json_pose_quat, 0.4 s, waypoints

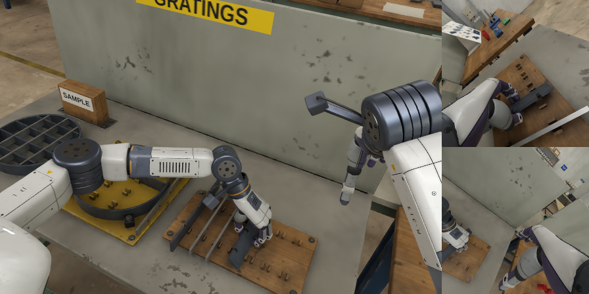R 556 -284 336, 0 0 -100, 100 0 0, 96, tips 15 -12 123, 21 106 124, 4 106 125, -13 107 122, -28 104 102. L 578 -114 17, 0 7 -100, 0 100 7, 21, tips 16 -31 122, 23 -68 124, 6 -68 123, -10 -40 63, -21 -39 57. Camera 56 -243 734, 71 31 -63, 45 -89 7
{"right": {"position": [0.556, -0.284, 0.336], "rotation": [0.000, 0.707, 0.707, -0.001], "gripper": 0.096, "thumb": [0.015, -0.012, 0.123], "index": [0.021, 0.106, 0.124], "middle": [0.004, 0.106, 0.125], "ring": [-0.013, 0.107, 0.122], "little": [-0.028, 0.104, 0.102]}, "left": {"position": [0.578, -0.114, 0.017], "rotation": [0.001, 0.001, -0.999, -0.035], "gripper": 0.021, "thumb": [0.016, -0.031, 0.122], "index": [0.023, -0.068, 0.124], "middle": [0.006, -0.068, 0.123], "ring": [-0.010, -0.040, 0.063], "little": [-0.021, -0.039, 0.057]}}

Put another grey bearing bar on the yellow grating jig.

{"right": {"position": [0.556, -0.285, 0.336], "rotation": [0.000, 0.707, 0.707, 0.000]}, "left": {"position": [0.578, -0.117, 0.019], "rotation": [0.001, 0.001, -0.995, -0.100], "gripper": 0.005, "thumb": [0.015, -0.039, 0.121], "index": [0.023, -0.061, 0.124], "middle": [0.006, -0.059, 0.121], "ring": [-0.010, -0.040, 0.058], "little": [-0.021, -0.039, 0.053]}}
